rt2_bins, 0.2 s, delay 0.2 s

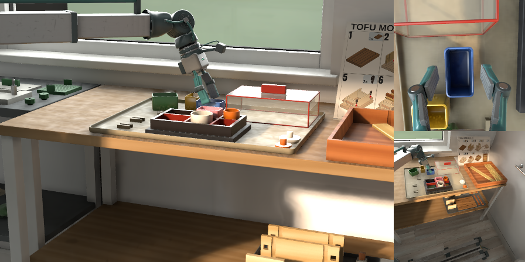R 688 -636 57, 1 -42 -91, -100 -1 0, 63. Base. Camera -1052 -1285 467, 90 36 -27, 37 -93 0

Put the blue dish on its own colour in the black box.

0 128 128 128 128 128 128 87 128 128 128
